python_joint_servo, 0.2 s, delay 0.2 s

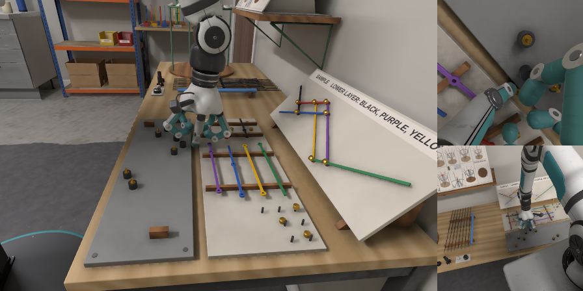R joints 6 61 95 2 32 -85, 553 -44 9, -13 3 -99, 21 98 0, 20, tips 0 0 146, 26 -9 108, 16 22 108, -16 22 108, -26 -9 109. Torso joints 734. Camera 425 -589 320, 29 82 -49, 95 -31 4
arm.servo_j([0.099, 1.058, 1.663, 0.032, 0.557, -1.487])
arm.gripper.move(0.020)
arm.move_thumb(0.000, 0.000, 0.146)
arm.move_index(0.026, -0.009, 0.108)
arm.move_middle(0.016, 0.022, 0.108)
arm.move_ring(-0.016, 0.022, 0.108)
arm.move_little(-0.026, -0.009, 0.109)
torso.move(0.734)

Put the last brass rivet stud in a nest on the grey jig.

arm.servo_j([0.088, 1.065, 1.656, 0.035, 0.555, -1.479])
arm.move_thumb(0.000, 0.000, 0.147)
arm.move_ring(-0.016, 0.021, 0.109)
arm.move_little(-0.026, -0.008, 0.109)
